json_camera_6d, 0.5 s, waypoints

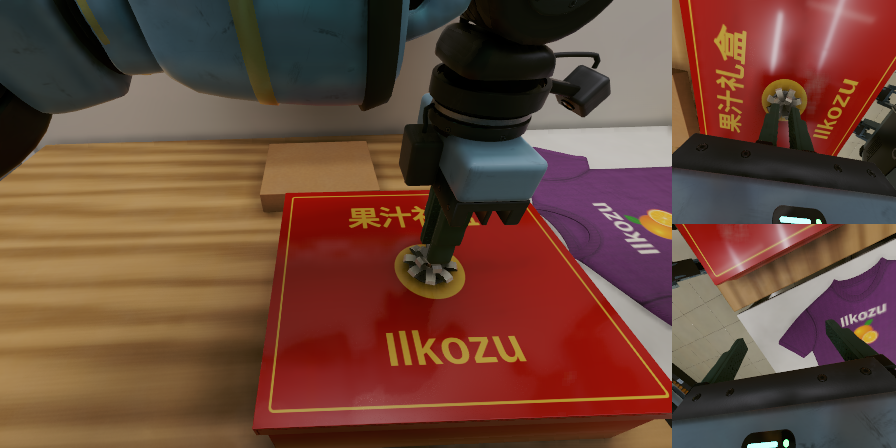R 359 2 230, 0 74 68, 13 -67 73, 110. L 96 17 294, 0 73 68, 4 68 -73, 15. Base. Head -3 43. Camera 348, 0 -73 -68
{"right": {"position": [0.359, 0.002, 0.230], "rotation": [-0.991, -0.089, 0.097, 0.132, -0.672, 0.729], "gripper": 0.110}, "left": {"position": [0.096, 0.017, 0.294], "rotation": [0.999, -0.029, 0.025, 0.038, 0.683, -0.730], "gripper": 0.015}, "base": [0.000, 0.000, 0.000], "head": [-0.049, 0.750]}

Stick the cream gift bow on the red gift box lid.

{"right": {"position": [0.358, 0.002, 0.230], "rotation": [-0.991, -0.089, 0.097, 0.132, -0.672, 0.729], "gripper": 0.110}, "left": {"position": [0.097, 0.015, 0.293], "rotation": [0.999, -0.030, 0.024, 0.039, 0.678, -0.734], "gripper": 0.059}, "base": [0.000, 0.000, 0.000], "head": [-0.041, 0.750]}
